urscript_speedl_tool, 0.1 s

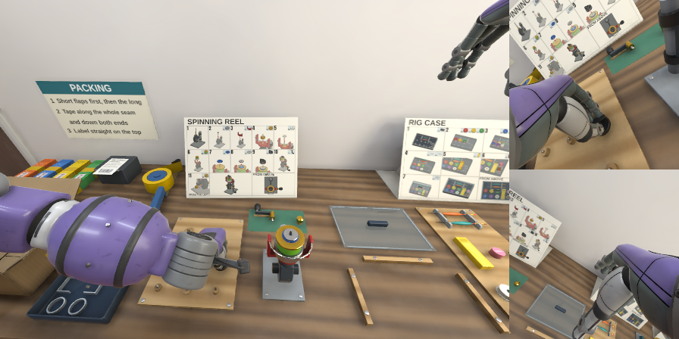R 347 56 333, 0 100 0, 5 0 100, 96, tips 15 -12 123, 21 106 124, 4 106 125, -13 107 122. L -90 479 286, 0 100 3, 5 3 -100, 7, tips 16 -36 124, 24 -59 125, 6 -57 125, -10 -40 61. Base. Head 3 34. Camera 514, 0 56 83, 100 0 0

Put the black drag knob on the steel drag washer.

speedl(in_tool([0.000, 0.000, 0.000, 0.00, 0.00, 0.00]), a=5) # right
rq_move(0) # right
set_thumb([0.000, 0.000, 0.000]) # right
set_index([0.000, 0.000, 0.000]) # right
set_middle([0.000, 0.000, 0.000]) # right
set_ring([0.000, 0.000, 0.000]) # right
speedl(in_tool([0.000, -0.002, -0.050, 0.00, 0.00, 0.00]), a=5) # left
rq_move(255) # left
set_thumb([0.000, 0.000, 0.000]) # left
set_index([0.000, 0.000, 0.000]) # left
set_middle([0.000, 0.000, 0.000]) # left
set_ring([0.000, -0.010, -0.006]) # left
set_base([0.000, 0.000, 0.00])
set_head([0.00, 0.00])
